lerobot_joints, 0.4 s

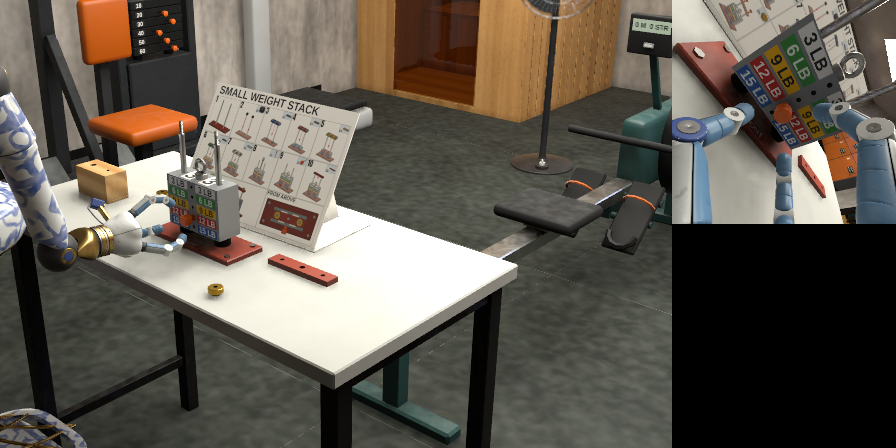R joints 100 61 16 119 87 71 -118, 341 -352 71, 100 0 -9, 5 -86 50, 67, tips 0 -42 147, 36 20 147, -36 20 147. Torso joints 513. Base. Camera -672 -1737 773, 68 62 -39, 67 -74 0
{"j1.pos": 100.1, "j2.pos": 60.5, "j3.pos": 16.0, "j4.pos": 119.2, "j5.pos": 87.2, "j6.pos": 70.8, "j7.pos": -118.4, "grip.pos": 47, "thumb_x.pos": 0.0, "thumb_y.pos": -41.9, "thumb_z.pos": 146.6, "index_x.pos": 35.6, "index_y.pos": 20.4, "index_z.pos": 146.6, "middle_x.pos": -35.6, "middle_y.pos": 20.5, "middle_z.pos": 146.6, "t1.pos": 512.6, "forward.pos": 0.0, "left.pos": 0.0, "turn_left.pos": 0.0}

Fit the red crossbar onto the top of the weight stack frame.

{"j1.pos": 100.0, "j2.pos": 60.7, "j3.pos": 16.0, "j4.pos": 118.8, "j5.pos": 87.0, "j6.pos": 70.9, "j7.pos": -118.1, "grip.pos": 48, "thumb_x.pos": 0.0, "thumb_y.pos": -42.1, "thumb_z.pos": 146.6, "index_x.pos": 36.4, "index_y.pos": 21.3, "index_z.pos": 146.6, "middle_x.pos": -35.6, "middle_y.pos": 20.5, "middle_z.pos": 146.4, "t1.pos": 512.6, "forward.pos": -1.6, "left.pos": -5.8, "turn_left.pos": 0.0}
